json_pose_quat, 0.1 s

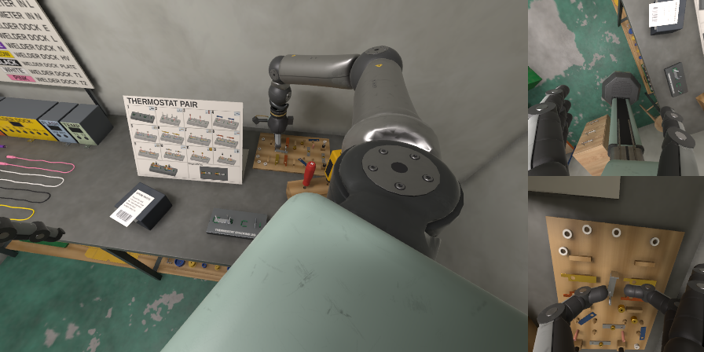R 465 -614 55, 2 -3 -100, 65 -76 4, 20, tips 0 -20 129, 23 103 129, 0 18 131, -23 103 129. L 398 102 403, 0 0 -100, 0 -100 0, 126, tips 0 76 145, 23 -74 147, 0 -74 147, -23 -74 147. Base. Head -52 52. Camera 101 -61 676, 38 -48 -79, -79 -62 0
{"right": {"position": [0.465, -0.614, 0.055], "rotation": [0.019, 0.938, 0.345, 0.006], "gripper": 0.020, "thumb": [0.000, -0.020, 0.129], "index": [0.023, 0.103, 0.129], "middle": [0.000, 0.018, 0.131], "ring": [-0.023, 0.103, 0.129]}, "left": {"position": [0.398, 0.102, 0.403], "rotation": [0.001, -1.000, 0.000, 0.002], "gripper": 0.126, "thumb": [0.000, 0.076, 0.145], "index": [0.023, -0.074, 0.147], "middle": [0.000, -0.074, 0.147], "ring": [-0.023, -0.074, 0.147]}, "base": [0.000, 0.000, 0.000], "head": [-0.907, 0.909]}

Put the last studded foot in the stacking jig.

{"right": {"position": [0.466, -0.614, 0.049], "rotation": [0.020, 0.971, 0.240, 0.004], "index": [0.023, 0.102, 0.129]}, "left": {"rotation": [0.000, -1.000, 0.000, 0.001]}}
